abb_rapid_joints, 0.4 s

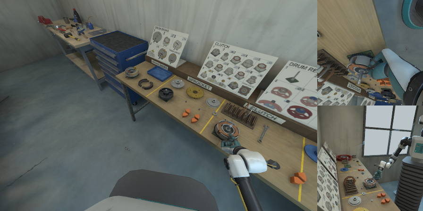R joints -19 26 117 14 -51 -159, 429 -358 57, 99 -7 -14, -13 9 -99, 0, tips 16 40 124, 17 53 125, 6 45 63, -10 43 56, -22 42 51. Torso joints 428. Base. Camera 69 7 678, 65 10 -75, 15 -99 0
MoveAbsJ [-19.1,25.5,116.9,13.6,-51.2,-158.8], vmax, fine, tool0;
g_MoveTo 0.0;
Set_thumb [15.6,39.6,123.9];
Set_index [16.7,52.5,125.4];
Set_middle [6.4,44.8,62.9];
Set_ring [-10.0,42.8,55.8];
Set_little [-21.8,41.6,51.3];
Set_torso [427.7];
Set_base [0.0,0.0,0.0];

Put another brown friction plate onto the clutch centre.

MoveAbsJ [-19.4,25.9,117.5,13.6,-51.3,-158.3], vmax, fine, tool0;
Set_thumb [15.6,39.1,123.9];
Set_index [16.7,53.2,125.5];
Set_middle [6.3,44.8,62.7];
Set_ring [-10.0,43.1,55.3];
Set_little [-21.2,41.2,51.7];
Set_base [0.1,0.1,0.0];
